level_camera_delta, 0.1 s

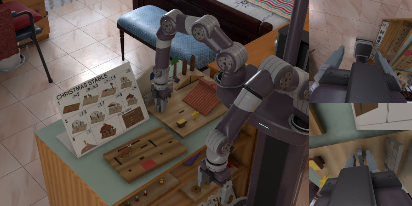R 29 1476 1856, 0 100 0, -64 0 76, 34. L 197 1230 1090, 0 100 0, -66 0 75, 94. Base. Camera 1523, 0 62 79, 100 0 0

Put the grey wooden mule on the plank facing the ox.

R501500500500500500471 L500500500500500500500 B500500500
